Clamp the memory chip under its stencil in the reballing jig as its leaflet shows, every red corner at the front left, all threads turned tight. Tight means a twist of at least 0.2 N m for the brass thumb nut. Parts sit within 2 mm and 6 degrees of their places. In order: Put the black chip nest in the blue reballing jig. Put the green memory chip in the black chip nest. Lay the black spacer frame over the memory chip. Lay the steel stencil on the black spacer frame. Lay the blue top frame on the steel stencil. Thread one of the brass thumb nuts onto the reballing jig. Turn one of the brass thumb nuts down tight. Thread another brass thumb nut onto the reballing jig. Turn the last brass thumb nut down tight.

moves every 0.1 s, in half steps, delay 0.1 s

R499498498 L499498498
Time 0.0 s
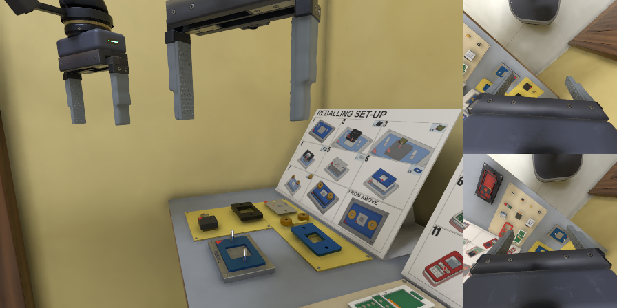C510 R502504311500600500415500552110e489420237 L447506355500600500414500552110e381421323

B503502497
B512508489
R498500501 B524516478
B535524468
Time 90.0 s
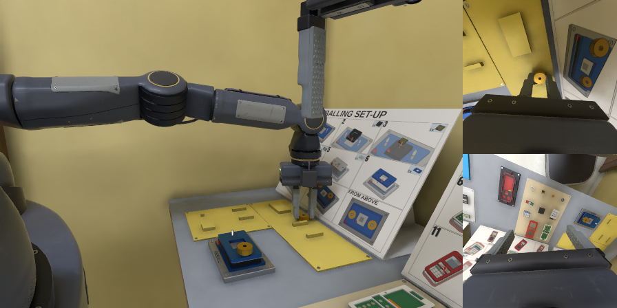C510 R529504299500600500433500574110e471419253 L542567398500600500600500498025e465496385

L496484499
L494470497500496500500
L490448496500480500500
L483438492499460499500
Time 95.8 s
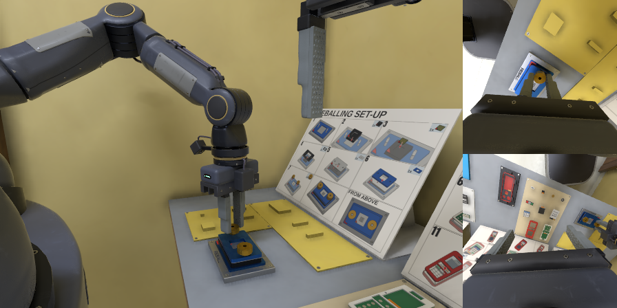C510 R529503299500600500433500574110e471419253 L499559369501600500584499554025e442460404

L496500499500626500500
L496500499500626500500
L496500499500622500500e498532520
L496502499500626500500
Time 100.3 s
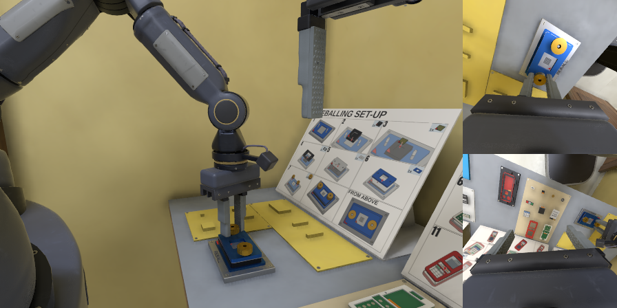C510 R529504299500600500433500574110e471419253 L499561369500600500411500455025e447445378

L496500499500624500500
L496500499500624500500e492522550
L496500499500624500500
L496500499499626501500
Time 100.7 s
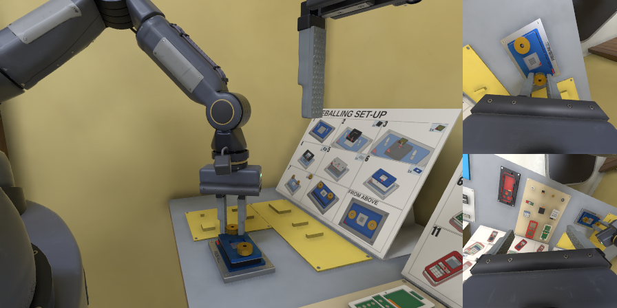C510 R529503299500600500433500574110e471419253 L499561369501600500409500541025e445448388

L496500499499626501500
L496500499500624500500
L496500499501622501500e495530538
L496500499501624501500
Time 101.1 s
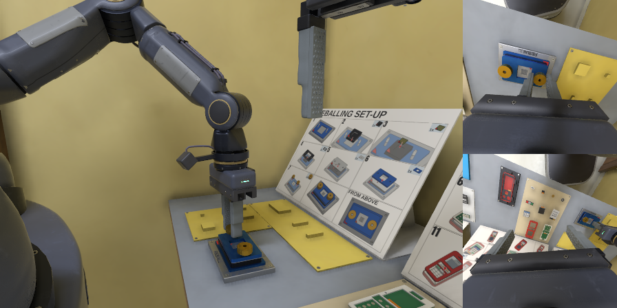C510 R529504299500600500433500574110e471419253 L499561369500600500476500597025e444453395

L496500499500626500500
L497500497500626500500
L497500497501624501500e496532531
L497500497501626501500
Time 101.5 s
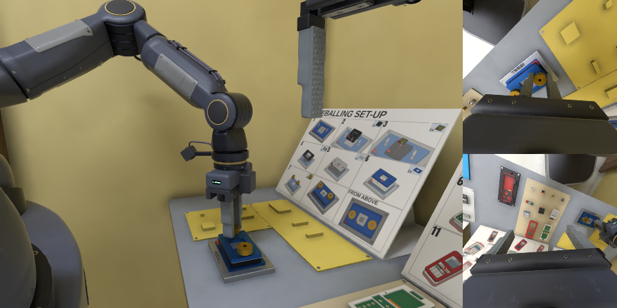C510 R529503299500600500433500574110e471419253 L499561369500600500561499579025e443459402

L497500497500626500500
L497500497500624500500
L496500499500624500500e497532524
L496500499500624500500
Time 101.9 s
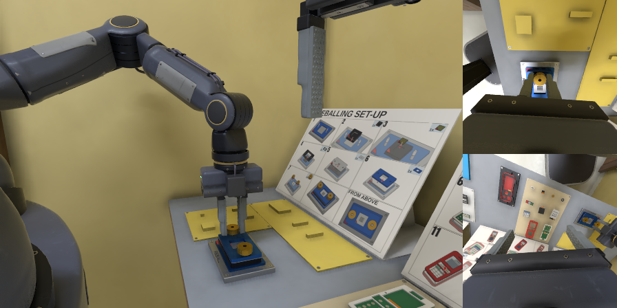C510 R529503299500600500433500574110e471419253 L499561369501600501600499501025e442465407

L496500499499626501500
L497500497499626501500
L497500497500626500500e498530517
L496500499500618500510
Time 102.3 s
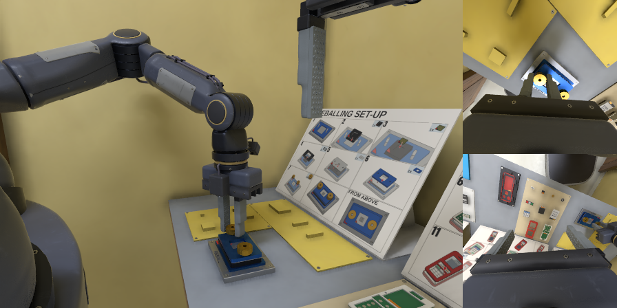C510 R529503299500600500433500574110e471419253 L499561369500600500563500422025e441470411

L496500499500574500507
hold
L497498500500504500500
L499498501500492500500
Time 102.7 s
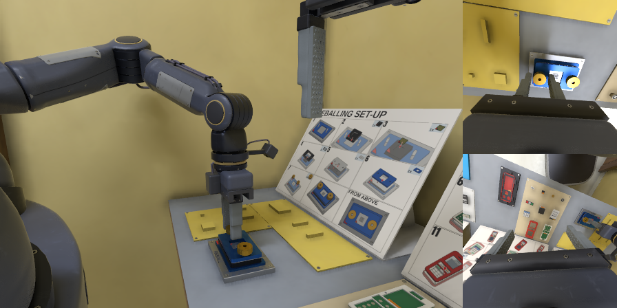C510 R529503299500600500433500574110e471419253 L499561369500600500534500406032e441472412

L500498500500450500500e501494496
L499500499500404500500
L497500500500382500500e504480487
L499498499500374500500
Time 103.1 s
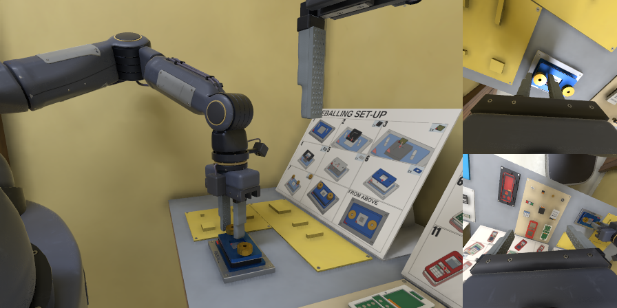C510 R529503299500600500433500574110e471419253 L499562369500600500579500439032e441469410

L497498500500374500500
L497498500500378500500e504478484
L497498500500378500500
L497498500500374500500
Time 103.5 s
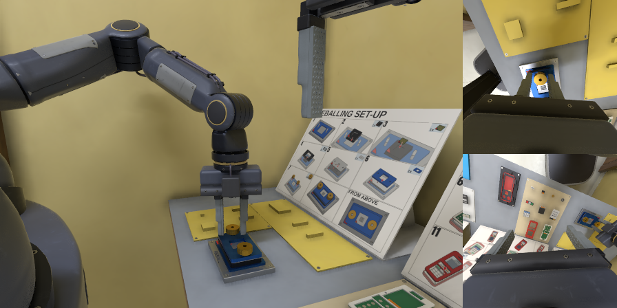C510 R529503299500600500433500574110e471419253 L499562369500600500597500523032e442464406

L500498500500374500500
L499500499500378500500e503478479
L497498500501374499500
L497498500500378500500
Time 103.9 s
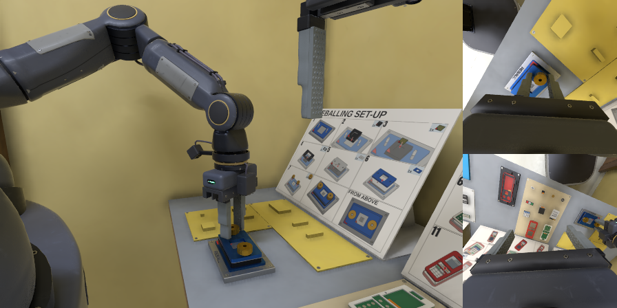C510 R529504299500600500433500574110e471419253 L499562369500600500542500591032e443458401

L499498499499376499500
L499498501499374499500e506476473
L497498500500374500500
L497498500500378500500
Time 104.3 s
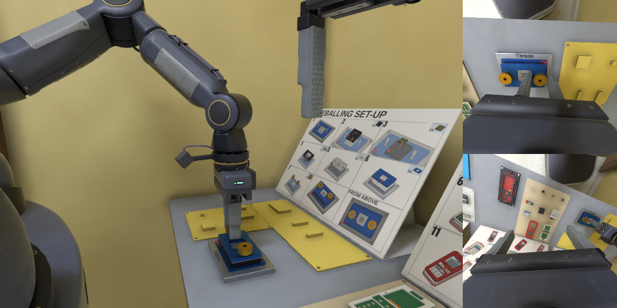C510 R529503299500600500433500574110e471419253 L499562369500600500454500589032e445452394

L499498499500378500500e505480464
L497498500500376500500
L497498500500378500500
L497498500501376499500
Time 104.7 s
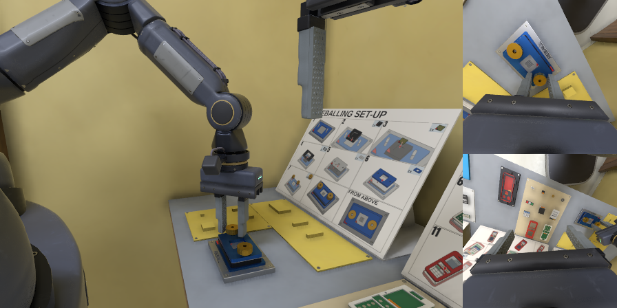C510 R529503299500600500433500574110e471419253 L499561369500600500402500519032e446448385

L499498499501378499500e508482461
L497500500499378499500
L497500500499376499500
L497500500500384500468
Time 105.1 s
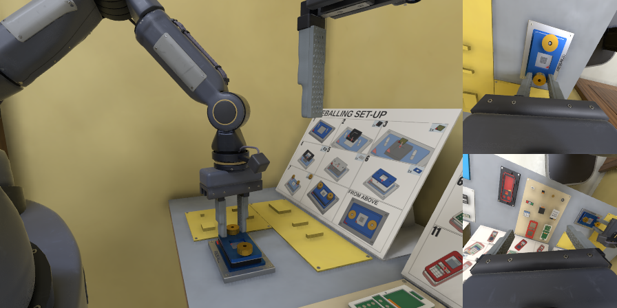C510 R529503299500600500433500574110e471419253 L499562369500600500424500435032e448444377

L497498500500428500500
L499498501500470500500
hold
hold
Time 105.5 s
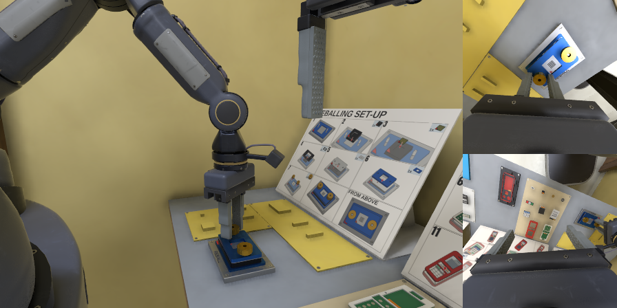C510 R529503299500600500433500574110e471419253 L499562369500600500449500414026e448443373

hold
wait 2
L496498499501550499500
L496498499501600499500e492512541
L497498497500622500500
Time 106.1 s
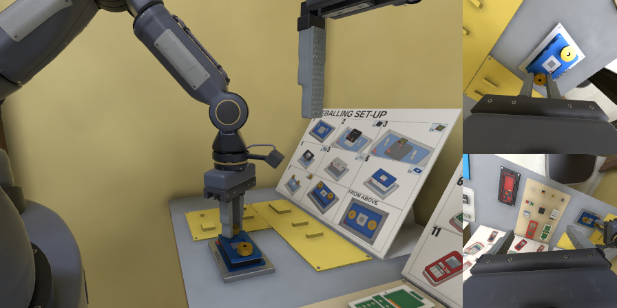C510 R529504299500600500433500574110e471419253 L499562369500600500431500428025e448444376

L497498497500626500500
L497498497500626500500
L497498497499624501500
L497498497499624501500e492526550
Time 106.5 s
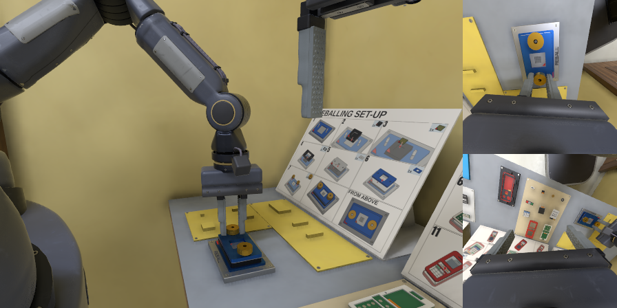C510 R529503299500600500433500574110e471419253 L499562369501600501400500509025e446448385

L496498499499626501500
L496498499500624500500
L496500499500626500500
L496498499501628501500e495530541
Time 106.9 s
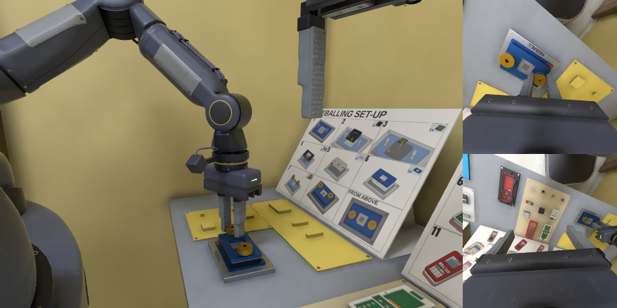C510 R529503299500600500433500574110e471419253 L499562369501600500445500583025e444452394

L496498499501628501500
L496500499500626503500
L496500499500624503500
L496500499500624500500
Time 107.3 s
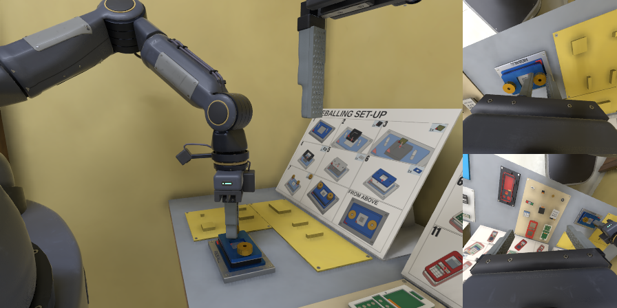C510 R529503299500600500433500574110e471419253 L499562369500600500531500595025e443458401

L496500499500624500500e494532530
L496500499500624500500
L496500499500624500500
L496500499500624500500e497530521
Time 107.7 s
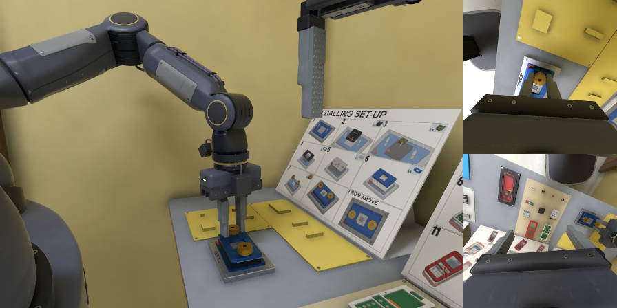C510 R529503299500600500433500574110e471419253 L499562369500600500594500535025e442464406

L496500499500626500500
L496500499501622501500
L496500499501624501500e498530517
L496500499500624500500
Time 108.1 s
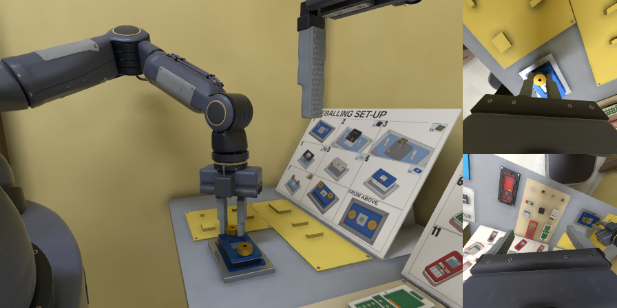C510 R529503299500600500433500574110e471419253 L499562369500600501585500448025e441469410

L496500499499616501510
L496500499499574501507
L496500499500530500500
hold
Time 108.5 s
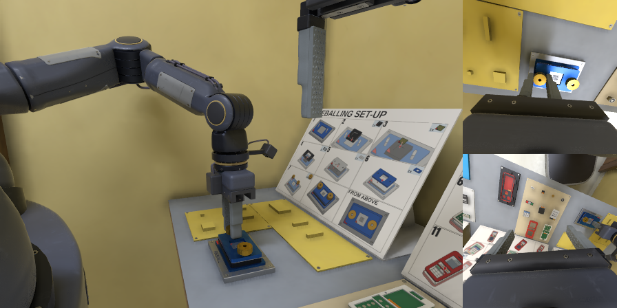C510 R529503299500600500433500574110e471419253 L499562369500600500535500406029e441472412

L500498500500492500500
L500498500500450500500e501498499
L497498500500404500500
L497500500500380500500
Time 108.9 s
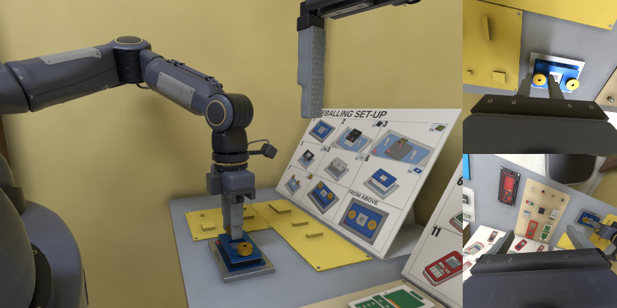C510 R529503299500600500433500574110e471419253 L499562369500600500555500417032e441471411

L497498500499376499500
L497498500499376499500e502480486
L497498500500376500500
L500498500500374500500
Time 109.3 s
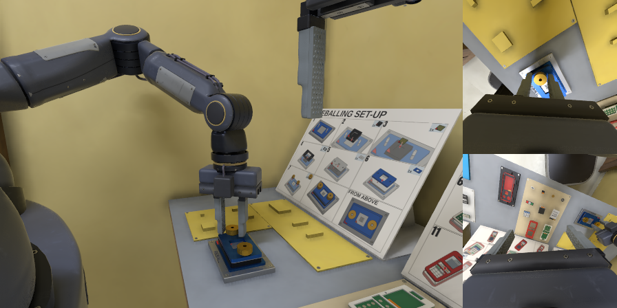C510 R529504299500600500433500574110e471419253 L499562369500600500600500491032e442466407

L500498500500378500500e506478481
L497498500500376500500
L497500500500376500500
L499498499499376499500
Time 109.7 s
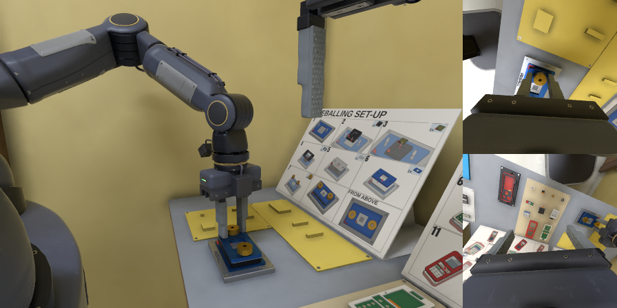C510 R529503299500600500433500574110e471419253 L499562369500600500569500573032e443460402

L499498499499376499500e503476476
L497498500500374500500
L497498500500376500500
L499498499500376500500
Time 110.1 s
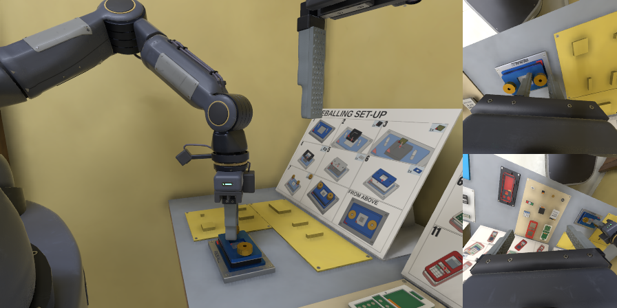C510 R529503299500600500433500574110e471419253 L499562369500600500487500599032e444454396

L497498500500376500500e506478470
L497498500500374500500
L497498500499378499500
L497498500499378499500
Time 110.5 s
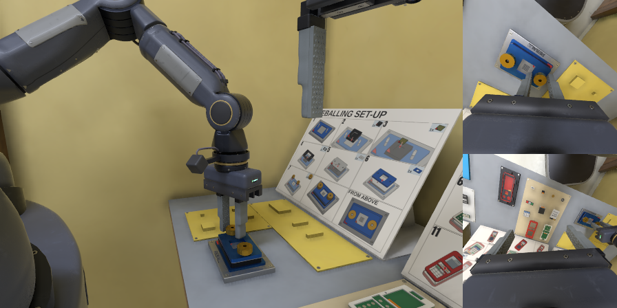C510 R529503299500600500433500574110e471419253 L499562369500600500414500551032e446449389

L497498500500376500500e507480460
L497498500500376500500
L499498499501376499500
L497498500501376499500e508486456
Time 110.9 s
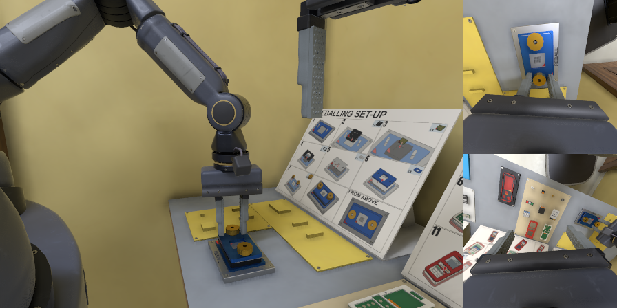C510 R529503299500600500433500574110e471419253 L499562369500600500407500464032e447445379

L497500500500384500468
L499500501500424500500
L497498500500472500500
L497498500
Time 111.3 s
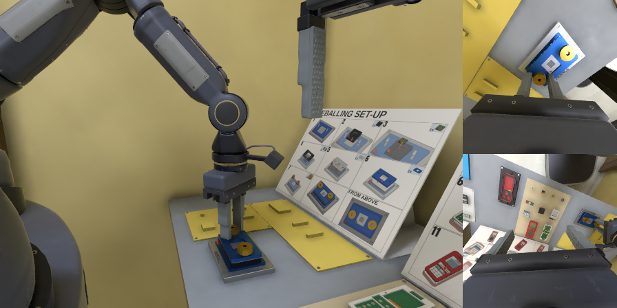C510 R529503299500600500433500574110e471419253 L499562369500600500448500414028e448444374

hold
hold
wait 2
L496498499500550500500
L496498499500600500500
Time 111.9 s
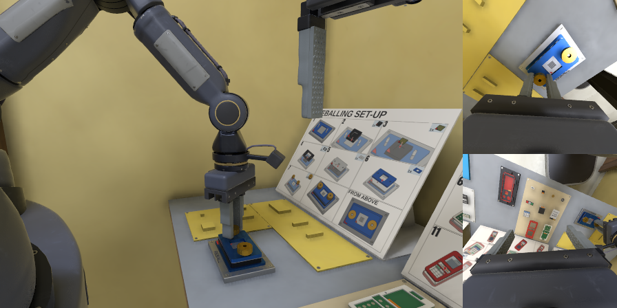C510 R529503299500600500433500574110e471419253 L500562369500600500446500416025e448444375

L496498499500622500500
L496498499500626500500e492520553
L496498499500624500500
L497498500499624501500
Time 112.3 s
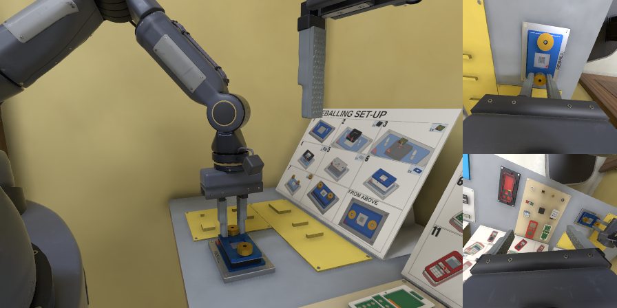C510 R529503299500600500433500574110e471419253 L499562369500600501401501487025e446447384

L497498500499626501500
L497498500500626500500
L497498500500624500500e493528543
L497498500500624500500
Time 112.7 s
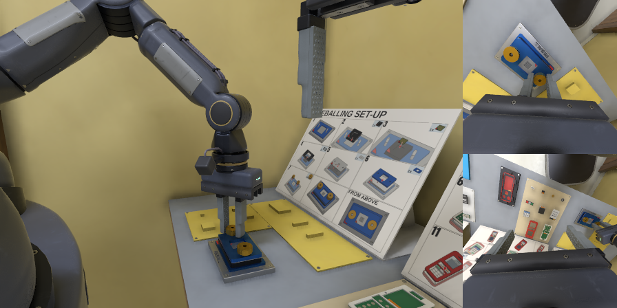C510 R529503299500600500433500574110e471419253 L499562369500600500428500569025e445452393

L497498500500626500500
L499498499500622500500
L499498499500622500500e496532534
L499498499500626500500
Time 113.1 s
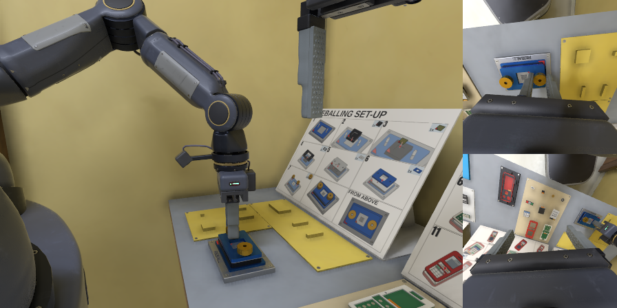C510 R529503299500600500433500574110e471419253 L499562369500600500509500600025e443457400

L499498499500626500500
L497500497500624500500
L497498497500622500500e495532526
L497498497500622500500
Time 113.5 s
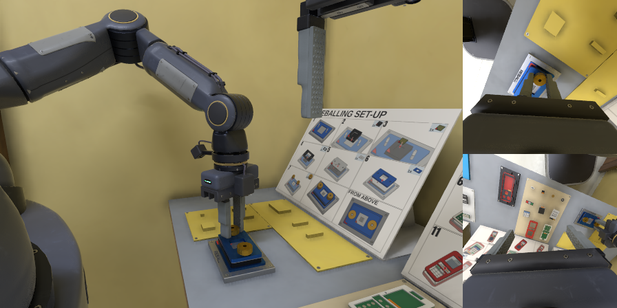C510 R529503299500600500433500574110e471419253 L499562370500600500584500554025e442463406

L497498497500626500500
L497500497500624500500
L497500497500624500500e497530519
L497500497500622500500
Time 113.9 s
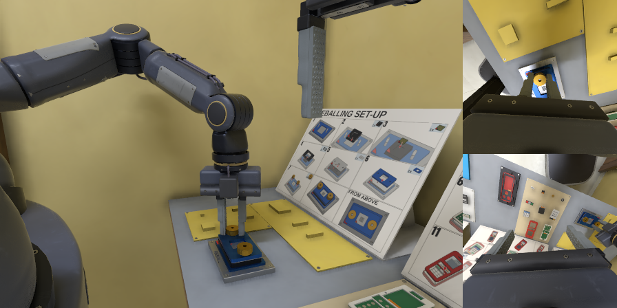C510 R529503299500600500433500574110e471419253 L499562370500600500595500468025e442469409

L497500497500626500500
L497500497500616500510e498524514
L496500499500576500507
L496500499500528500500
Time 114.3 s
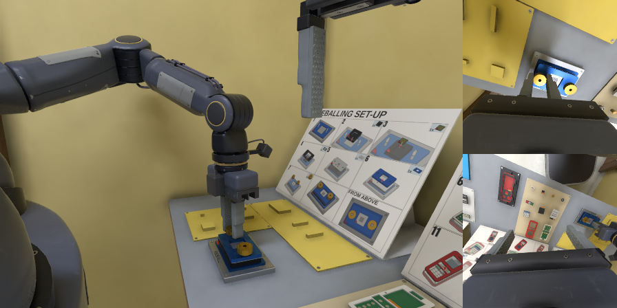C510 R529503299500600500433500574110e471419253 L500562370501600500539500408025e441473412

hold
hold
hold
L499498499500492500500
